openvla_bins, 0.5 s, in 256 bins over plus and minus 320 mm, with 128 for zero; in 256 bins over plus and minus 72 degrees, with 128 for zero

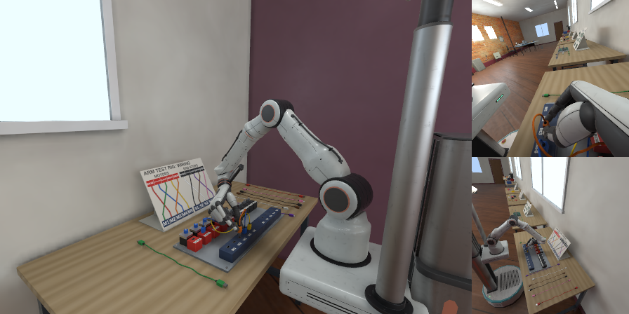R 6 276 892, 53 78 -32, -65 14 -74, 2, tips 17 49 177, 23 80 179, 9 64 89, -14 61 79, -31 59 72. Base. Camera 533, 2 -98 -19

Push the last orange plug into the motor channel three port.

128 132 129 128 128 128 0 128 128 128 128 128 128 128 128 128 128 128 128 128 128 128 128 128 128
